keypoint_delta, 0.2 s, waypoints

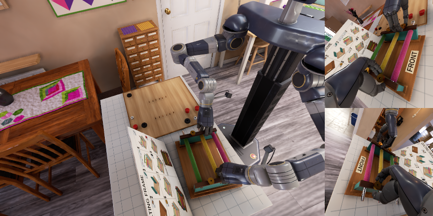R 159 734 459, 0 100 1, -11 1 -99, 32, tips 15 23 124, 23 70 125, 7 71 125, -10 40 66, -21 39 60. L 207 733 219, 0 100 -1, 89 -1 -45, 31, tips 15 -24 124, 24 -70 125, 6 -70 125, -10 -40 66, -22 -39 60. Base. Camera 1715, -8 76 65, 99 10 0

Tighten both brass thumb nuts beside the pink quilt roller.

R498500500484500501519500495t499500500i500500500m500500500l500500500 L500501499509499518490499487t500500500i500501500m500500500r500500499l500500500 B500500500
